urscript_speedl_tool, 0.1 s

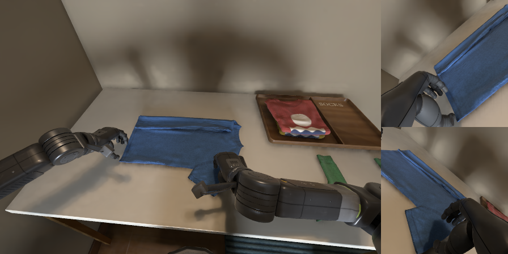R 87 478 246, -6 99 14, -5 -14 99, 46, tips 15 17 124, 21 77 126, 4 78 126, -13 78 122, -28 80 109. L -266 497 362, 7 99 12, -21 13 -97, 47, tips 15 -16 124, 21 -77 125, 4 -78 126, -13 -78 121, -28 -80 109. Base. Head 6 41. Camera 1330, -1 72 69, 100 1 0

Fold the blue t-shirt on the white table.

speedl(in_tool([0.038, -0.048, 0.072, 0.14, -0.08, 0.02]), a=5) # right
rq_move(132) # right
set_thumb([0.000, 0.000, 0.000]) # right
set_index([0.000, 0.000, 0.000]) # right
set_middle([0.000, 0.000, 0.000]) # right
set_ring([0.000, 0.000, 0.000]) # right
set_little([0.000, 0.000, 0.000]) # right
speedl(in_tool([0.002, 0.021, 0.042, -0.10, -0.12, 0.01]), a=5) # left
rq_move(132) # left
set_thumb([0.000, 0.000, 0.000]) # left
set_index([0.000, 0.000, 0.000]) # left
set_middle([0.000, 0.000, 0.000]) # left
set_ring([0.000, 0.000, 0.000]) # left
set_little([0.000, 0.000, 0.000]) # left
set_base([0.000, 0.000, 0.00])
set_head([0.00, 0.00])
